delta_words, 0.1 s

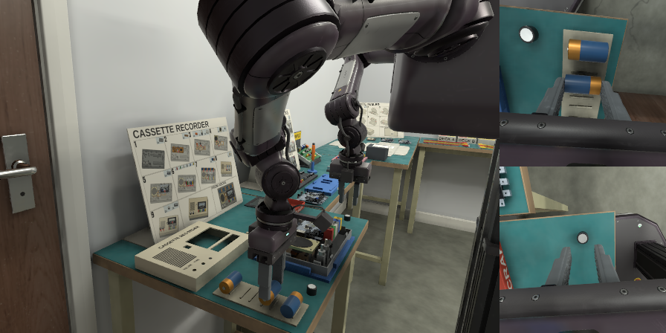R 312 331 963, 9 98 15, 87 0 -49, 30. L 52 360 550, 0 100 0, -48 0 -88, 47. Base. Camera 1183, 1 24 97, 100 -3 0

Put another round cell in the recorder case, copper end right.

R right 0 tipaway 0 L right 3 up 27 away 9 cw 8 close 10
